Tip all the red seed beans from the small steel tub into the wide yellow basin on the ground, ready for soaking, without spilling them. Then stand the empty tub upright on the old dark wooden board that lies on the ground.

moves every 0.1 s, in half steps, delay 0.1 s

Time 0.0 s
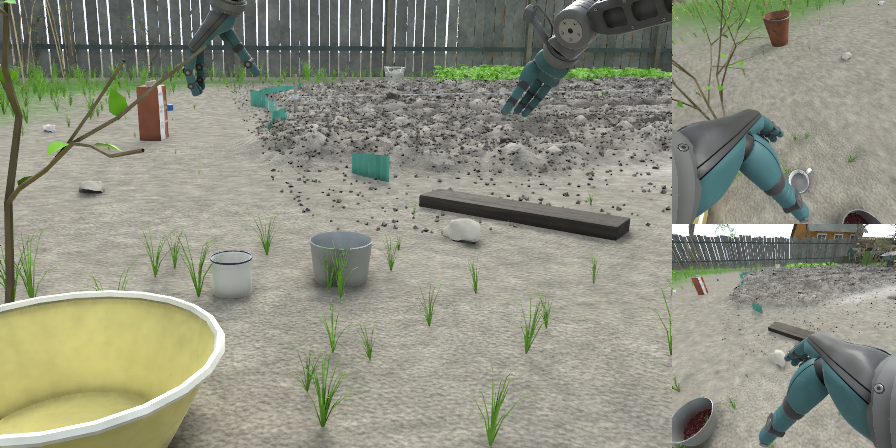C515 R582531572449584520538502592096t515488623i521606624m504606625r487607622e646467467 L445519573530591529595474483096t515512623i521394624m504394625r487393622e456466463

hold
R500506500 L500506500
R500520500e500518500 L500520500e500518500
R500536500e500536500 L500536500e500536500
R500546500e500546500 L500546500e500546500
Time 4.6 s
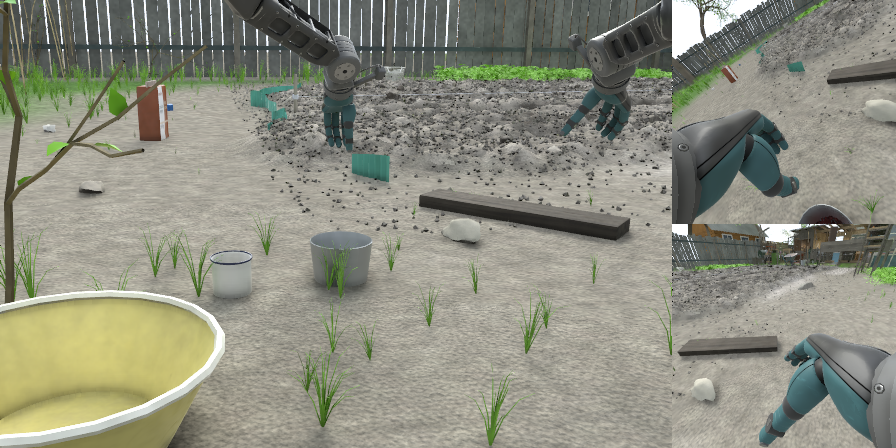C515 R623543582469584545584502554096t515488623i521606624m504606625r487607622e615478460 L502559616508599507513506401048t515484624i521422625m504421625r488420622e444464538

L487556429508532519500
L489556430509532516500
L490558429509532516500
L490562432508532519500e520508472
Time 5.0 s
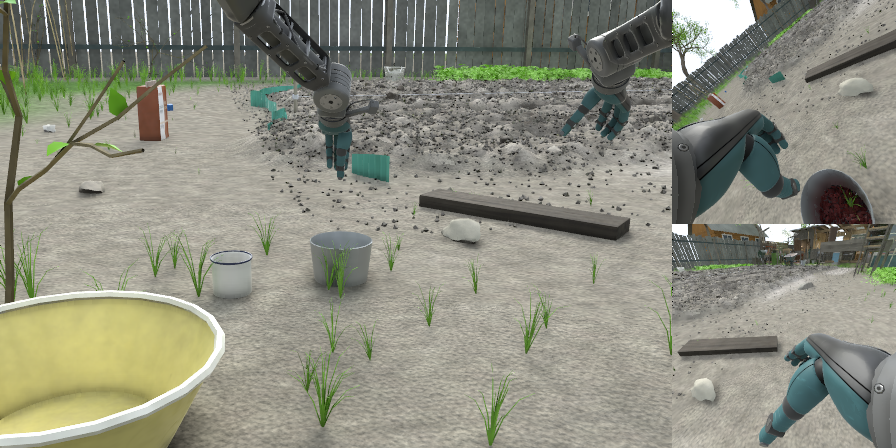C515 R623543582469584545584502554096t515488623i521606624m504606625r487607622e615478460 L500571601497599512488512401049t515485624i521421625m504421625r488420622e447464530

L489564435508532519500e519512485
L489566442510534518500e518516495
L488570447510532518500e520522508
L489572452508532519500
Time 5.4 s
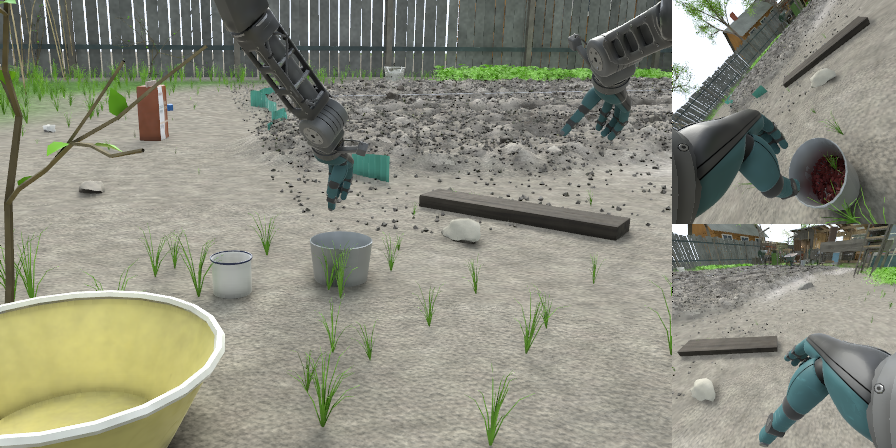C515 R623543582469584545584502554096t515488623i521606624m504606625r487607622e615479460 L497586588488597521463515408049t515485624i521421625m504421625r488420622e451468528

L493568466507528517500
L495560479506524513500
L497546492504518509500
L497530499502512506500
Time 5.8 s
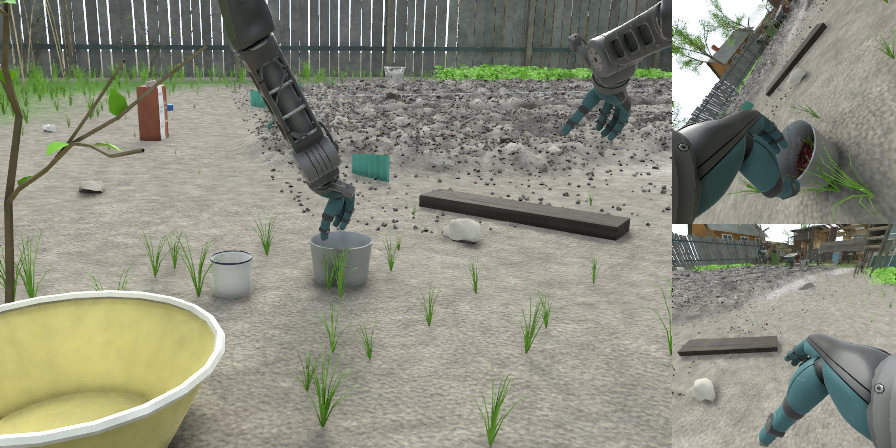C515 R623543582469584545584502554096t515488623i521606624m504606625r487607622e615478460 L496599583483594528445514417049t515485624i521421625m504421625r488420622e456474535

L498514501
hold
hold
hold
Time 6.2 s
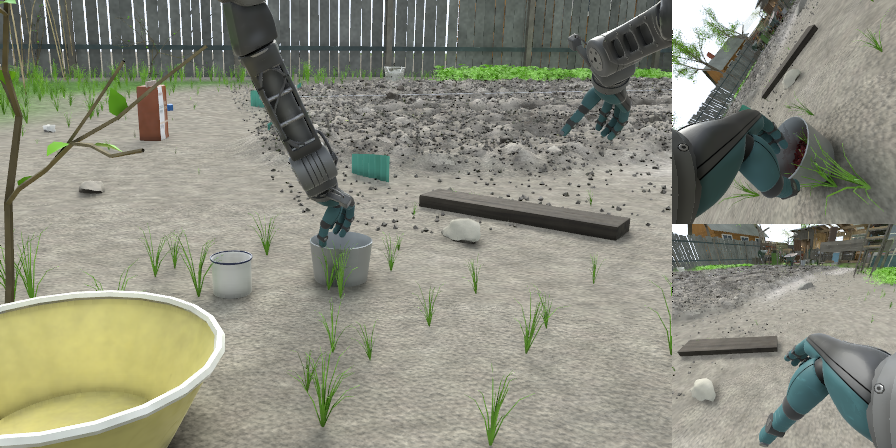C515 R623543582469584545584502554096t515488623i521606624m504606625r487607622e615478460 L495600583482594528443514419049t515485624i521421625m504421625r488420622e457475536

L501518502499498503500t500495500i500505500m500505500r500505500
L501536504
L500550507499498503500t500495500i500505500m500505500r500505500
L500554510t500496500i500505500m500505500r500505500
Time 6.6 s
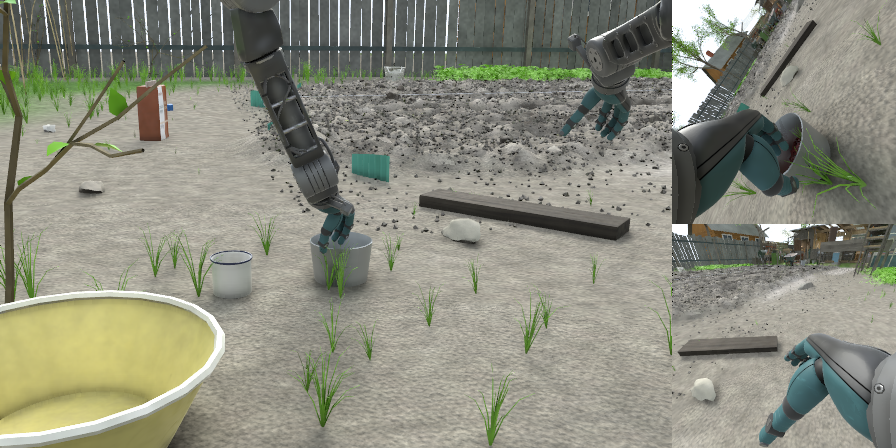C515 R623543582469584545584502554096t515488623i521606624m504606625r487607622e615478460 L495607584480594528444513418040t515481624i521426625m504426625r488425622e463479539

L498546508t500496500i500505500m500505500r500505500
L497532507t500496500i500505500m500505500r500505500
L497518502t500496500i500505500m500505500r500505500
Lt500496500i500505500m500505500r500505500
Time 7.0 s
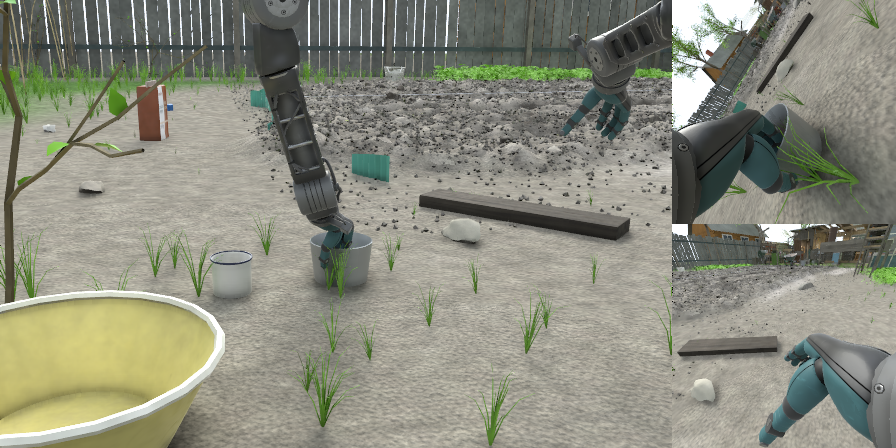C515 R623543582469584545584502554096t515488623i521606624m504606625r487607622e615478460 L495614585480594528444513418029t515476624i521432625m504432625r488431622e470484545

Lt500496500i500505500m500505500r500505500
Lt500496500i500505500m500505500r500505500
Lt500495500i500506500m500505500r500505500
Lt500495500i500506500m500505500r500505500
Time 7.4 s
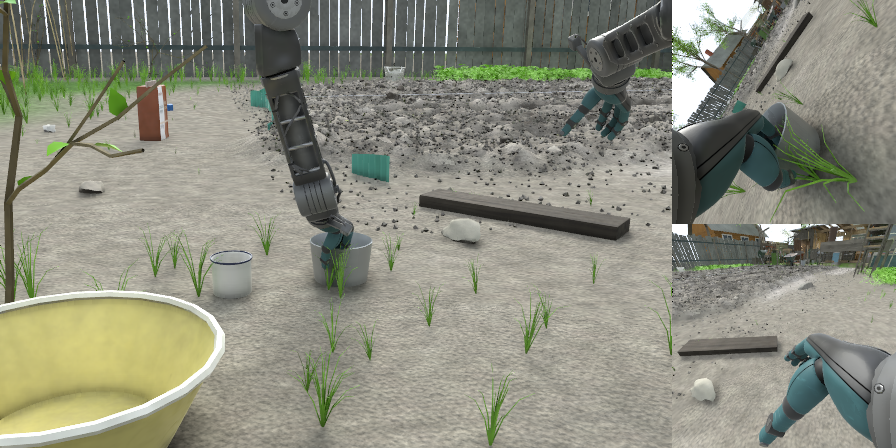C515 R623543582469584545584502554096t515488623i521606624m504606625r487607622e615478460 L495614585480594528444513418017t516471624i521439626m504439625r488438622e471484545

Lt499495500i500506500m500505500r500505500
Lt499495500i500506500m500505500r500505500
Lt500495500i500506500m500505500r500505500
Lt500495500i500505500m500505500r500506500
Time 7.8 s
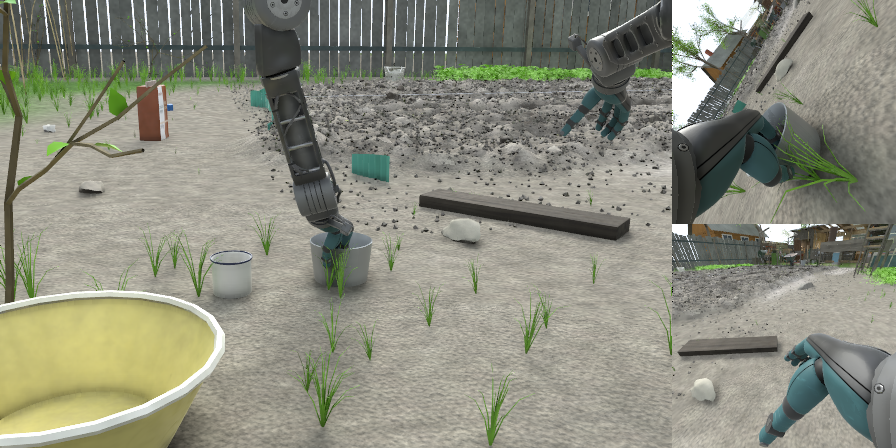C515 R623543582469584545584502554096t515488623i521606624m504606625r487607622e615478460 L495614585480594528444512418005t515465625i521446626m504445625r488444622e471484545

Lt500498499i500502499m500500499r500507500
Lt501489496i499506497m500502498
Lt503476489i499513493m500505496r501504498
Lt505464481i499519490m500509495r501507497
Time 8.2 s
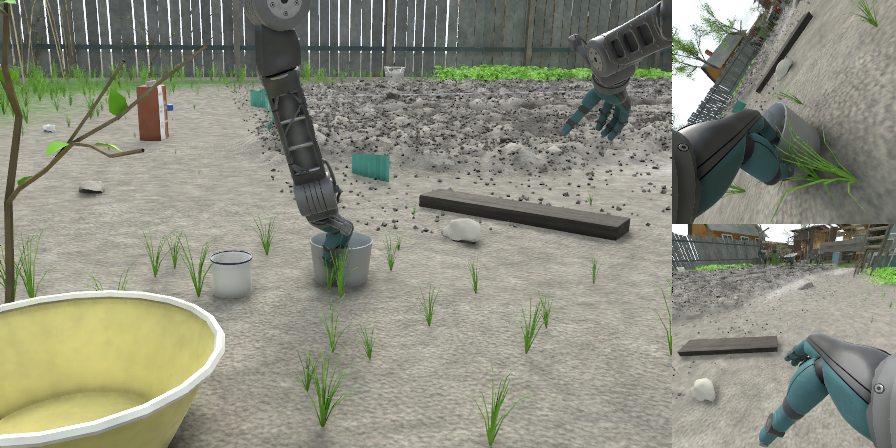C515 R623543582469584545584502554096t515488623i521606624m504606625r487607622e615478460 L495614585480594528444512418000t515462624i521449625m504448624r487449623e471484545

Lt504466482
Lr501506497
Li499519490r501506497
Lt504468483i500520490m502507497
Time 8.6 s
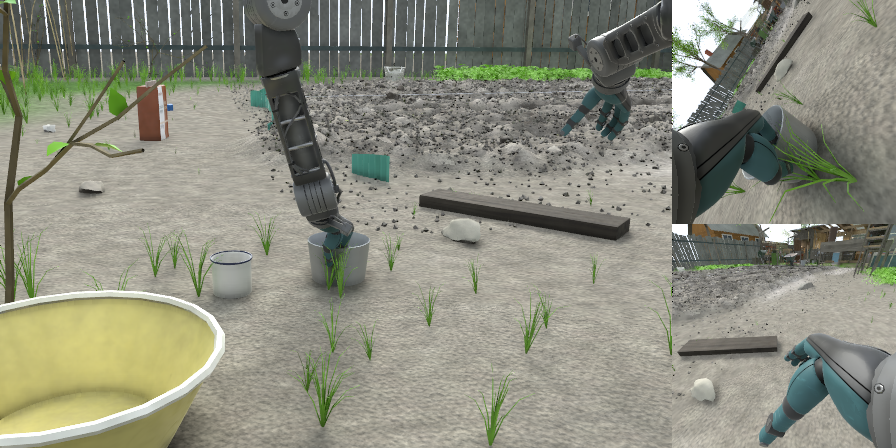C515 R623543582469584545584502554096t515488623i521606624m504606625r487607622e615478460 L495614585480594528444512418000t516461623i520449625m503449623r487451621e471484545

hold
L500496500
L500486500
L500474500500498500500
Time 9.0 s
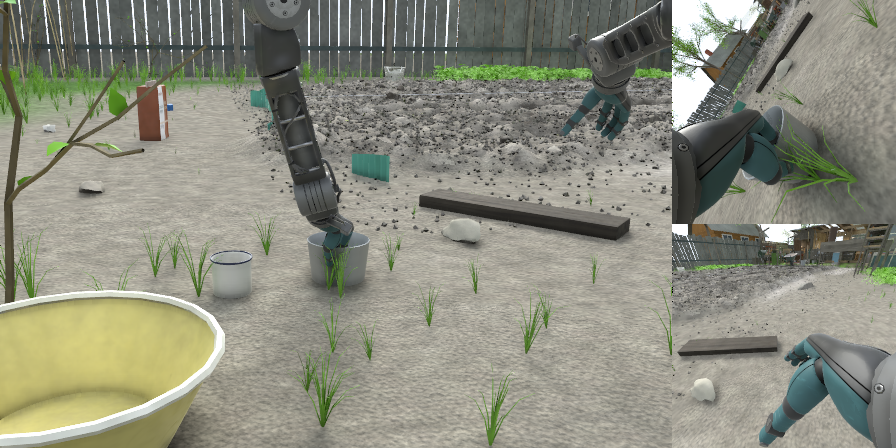C515 R623543582469584545584502554096t515488623i521606624m504606625r487607622e615478460 L495613585480594528444512418000t516461623i520449625m505449624r487451621e469484544

L500464500502490499500
L500458500503482498500
L500450500504476499500
L499442503504470499500e489474437
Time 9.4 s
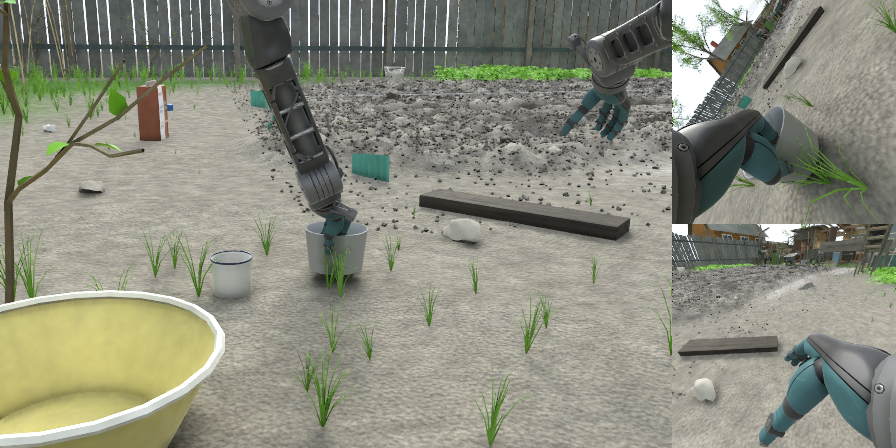C515 R623543582469584545584502554096t515488623i521606624m504606625r487607622e615478460 L495605585477594526454513412000t516461623i520449625m505449624r487451622e463479536

L498438504506466498500e496474435
L496438505506466498500t502468483r502506497e500476440
L493438507506466498500
L488436511506464498500
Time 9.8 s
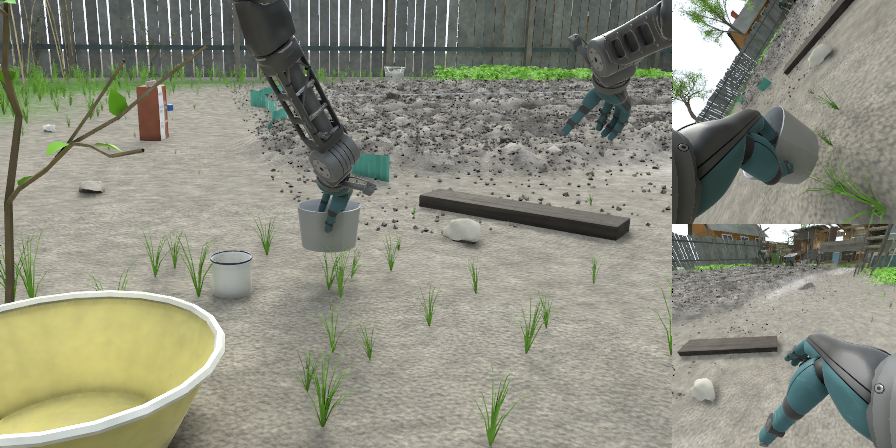C515 R623543582469584545584502554096t515488623i521606624m504606625r487607622e615478460 L493592586472593522478516404000t516461623i520449625m505449624r488450622e463473523

L486438512506464498500
L484440511504464499500
L480442514504466499500
L474446518506466498500e501488480
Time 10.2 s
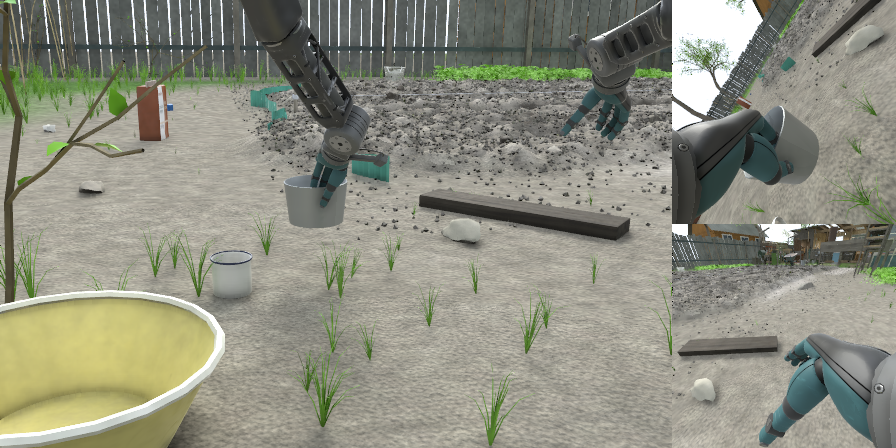C515 R623543582469584545584502554096t515488623i521606624m504606625r487607622e615478460 L490579588468593516504519402000t516461623i520449625m505449624r488451622e465469514

L468450524507464500500e491492497
L460456527506464501500
L457466532504466499500
L455474531506466498500e500506507
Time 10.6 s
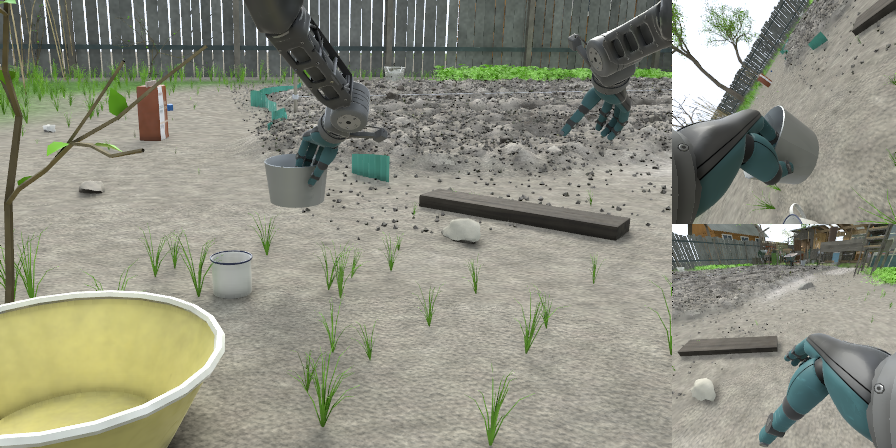C515 R623543582469584545584502554096t515488623i521606624m504606625r487607622e615478460 L481570594465593511529522407000t516461623i520449625m505449624r488451621e464468512

L460482527504470499500e489508522
L464490525503476501500e495510521
L472496519503482501500e502510511
L482498512503488501500t501468484i499519491m500508496e506508505
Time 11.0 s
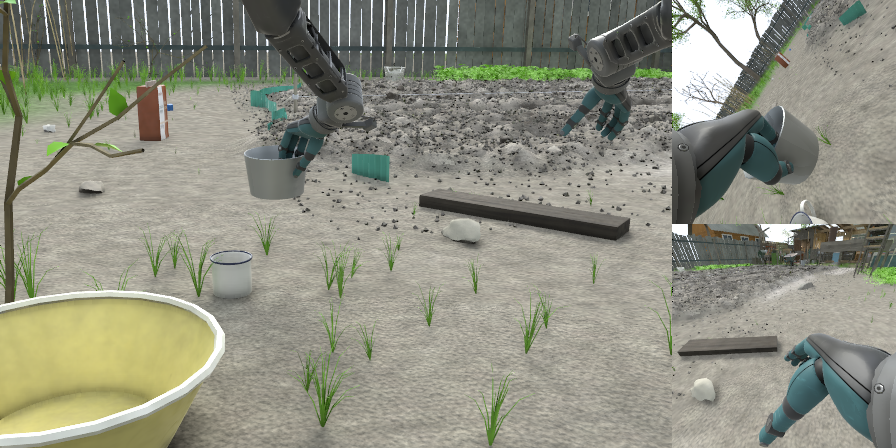C515 R623543582469584545584502554096t515488623i521606624m504606625r487607622e615479460 L474568598465593506547523415000t516461623i520449625m505449624r488451621e463470516

L493498505
L497498499501498502500
hold
hold
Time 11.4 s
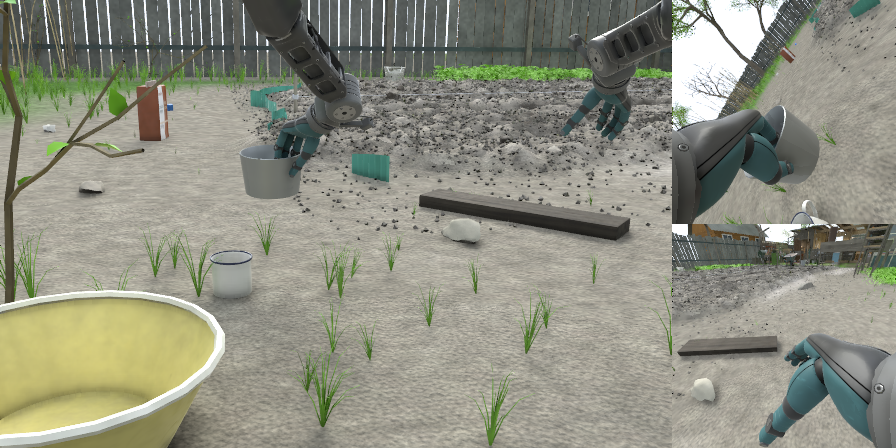C515 R623543582469584545584502554096t515488623i521606624m504606625r487607622e615478460 L473568599464593506549524416000t516461624i521449625m505450624r488451622e464470516

hold
hold
hold
Lt501468483i498517491m499508495
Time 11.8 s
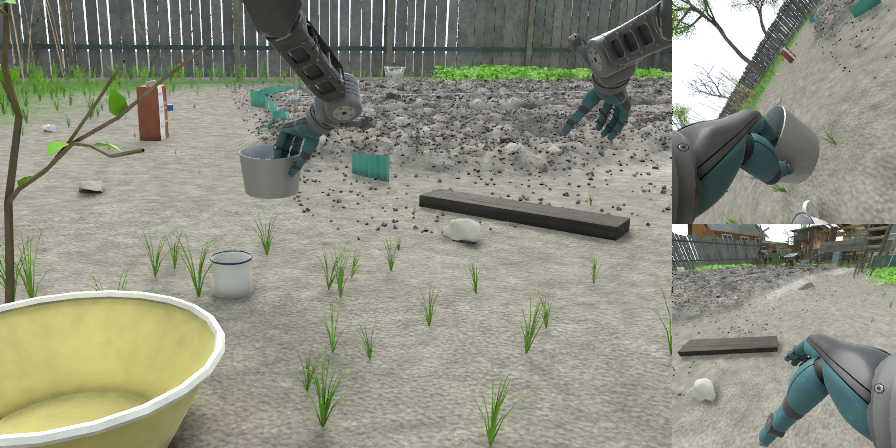C515 R623543582469584545584502554096t515488623i521606624m504606625r487607622e615478460 L473568599464593506549524416000t516461624i521449625m505450624r488451622e464470516

hold
B500500501
Lm502507496 B498499506
B496498514
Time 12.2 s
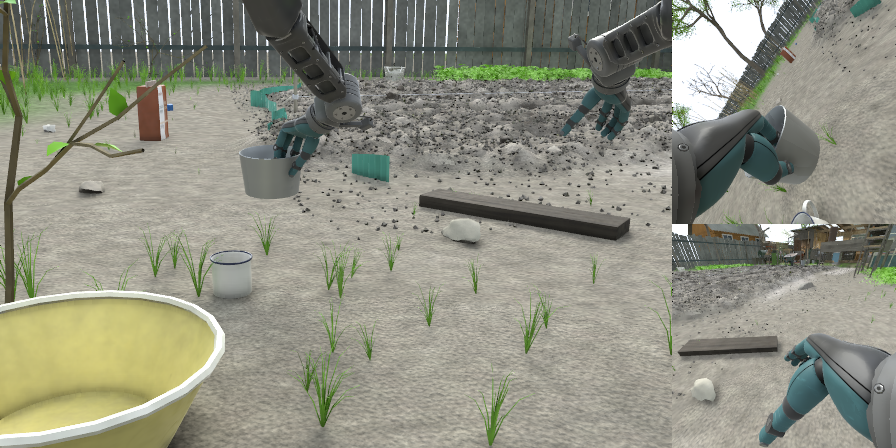C515 R623543583469584545584502555096t515488623i521606624m504606625r487607622e615478460 L472567598464593505549524416000t516462623i522450625m503450623r488451622e464470515

B494496524
B491494534
B488492544
B486491552
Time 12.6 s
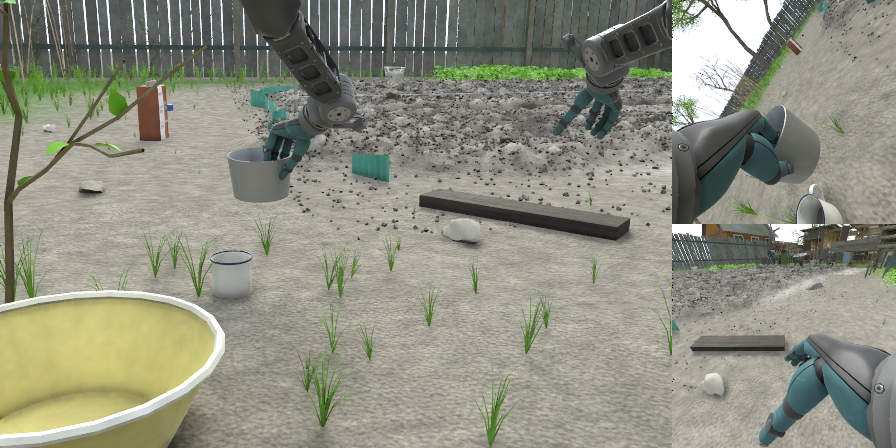C515 R617543585465584542578502562096t515488623i521606624m504606625r487607622e622478462 L466567586464593502557524421000t516461623i522450625m505450623r488450622e465470502

L502500499501500502500 B483491559
B480491566
Lt500468483i497516492m499508495r501507496 B478490571
B476490576
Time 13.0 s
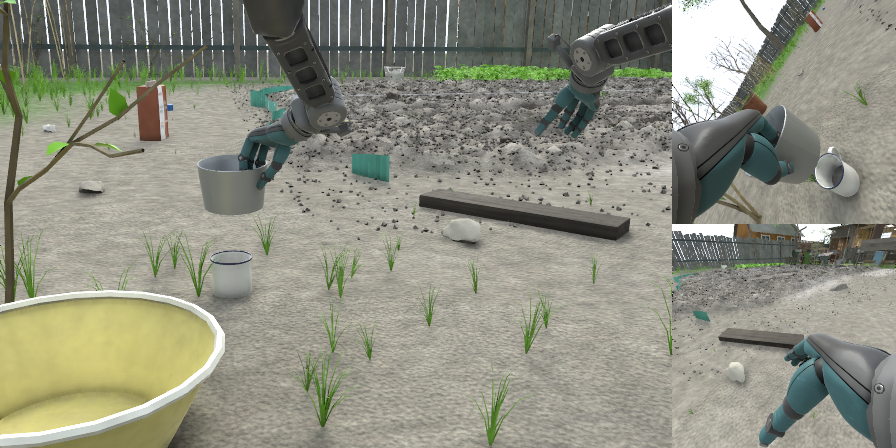C515 R604543586457584534565502576096t515488623i521606624m504606625r487607622e632479467 L456568559464593495571524434000t516461623i522449625m505450623r488450622e471470477

B474492579
B473493582
B472494582
L500498500501500502500 B472496582
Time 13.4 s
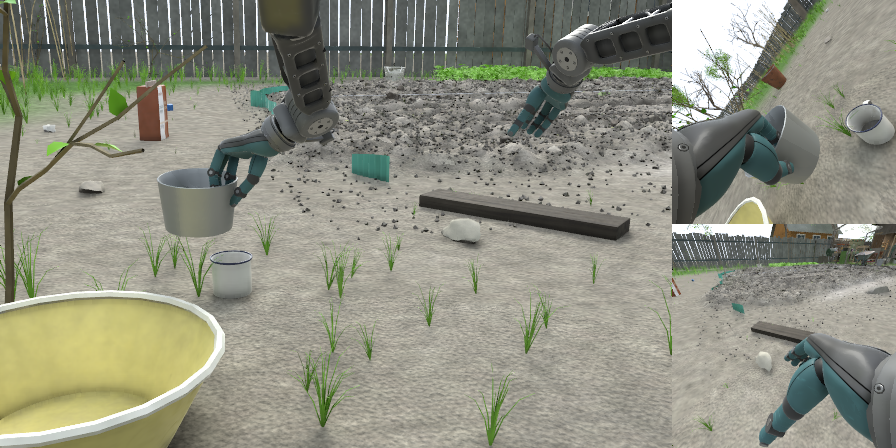C515 R587543583450584523545502589096t515488623i521606624m504606625r487607622e642479474 L449568521466593487585524452000t516461623i522449625m503450623r488451621e483470445

L500498500 B473498581
B474500578
B475502574
B477503568
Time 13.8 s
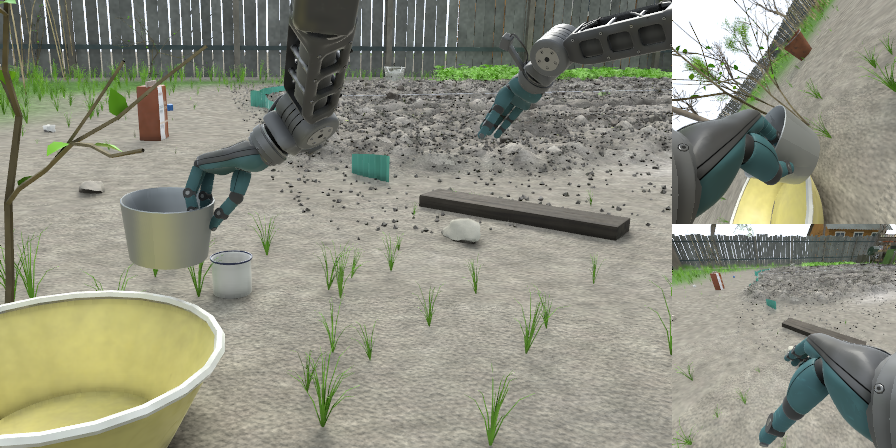C515 R567543576447584511523502597096t515488623i521606624m504606625r487607622e647479483 L448568484470593479593524473000t516461623i522449625m503450623r488451621e499470418

Lt499468484r500506497 B480503562
B482503556
B485504548
B488504539
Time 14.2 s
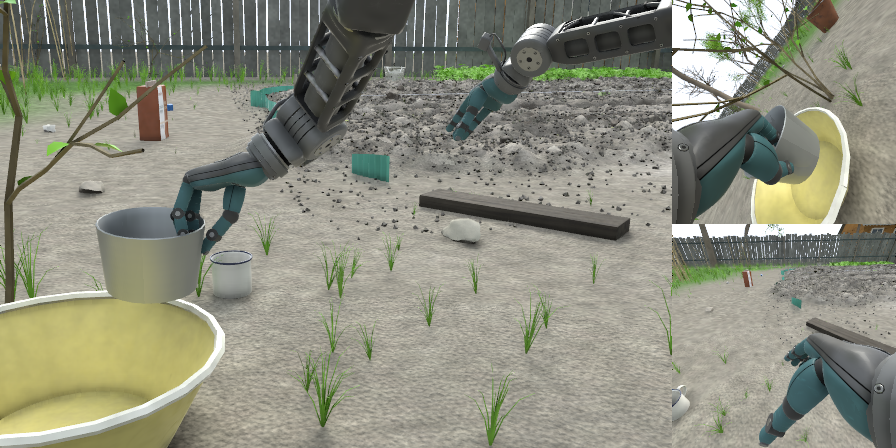C515 R554543568445584502506502600096t515488623i521606624m504606625r487607622e647479489 L451568456474593475596524490000t516462624i522449625m503450623r487451621e513470400

B491503530
Lr502507496 B494502520
B498501510
hold
